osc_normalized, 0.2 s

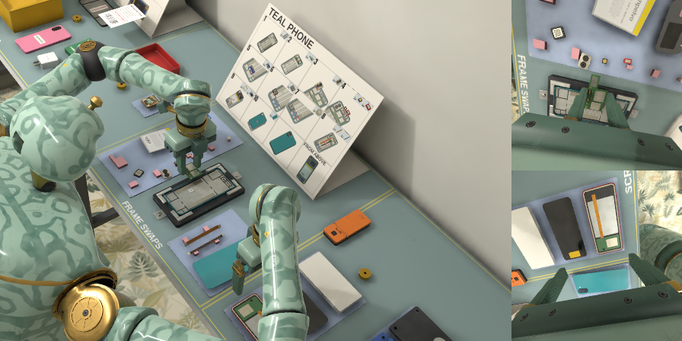R 468 -294 100, 0 0 -100, -100 1 0, 110. L 534 56 56, -1 0 -100, 100 0 -1, 33. Base. Camera -48 -757 1145, 48 48 -74, 78 -62 10

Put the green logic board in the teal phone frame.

[0.000, 0.000, 0.000, 0.000, 0.000, 0.000, -1.00, 0.147, -0.195, -0.035, 0.002, 0.005, 0.001, 0.43, 0.000, 0.000, 0.000]
